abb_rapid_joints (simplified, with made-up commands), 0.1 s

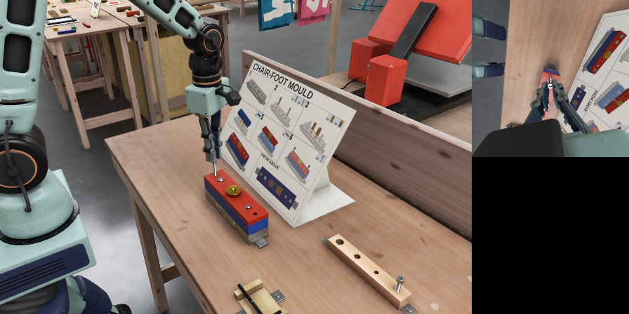R joints 5 14 10 118 -3 47 -113, 432 28 1020, 0 0 -100, 87 50 0, 10. Torso joints 395. Base. Camera 83 -696 1506, 42 74 -53, 86 -52 -4
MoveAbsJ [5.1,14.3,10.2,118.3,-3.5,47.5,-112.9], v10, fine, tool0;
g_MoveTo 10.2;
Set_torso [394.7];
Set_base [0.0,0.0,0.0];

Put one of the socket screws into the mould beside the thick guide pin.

MoveAbsJ [5.0,14.5,10.2,118.6,-3.6,46.9,-112.8], v30, fine, tool0;
g_MoveTo 0.2;
Set_base [0.2,-0.1,0.0];
